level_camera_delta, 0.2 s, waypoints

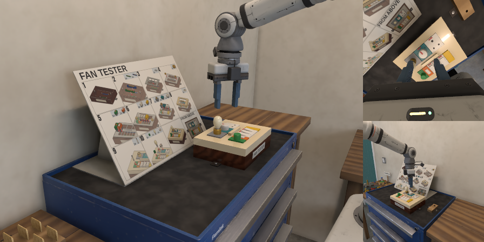R 134 243 933, -1 100 1, 93 1 36, 48. Camera 389, 0 30 95, 100 -1 0

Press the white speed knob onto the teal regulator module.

R524466485500500500522
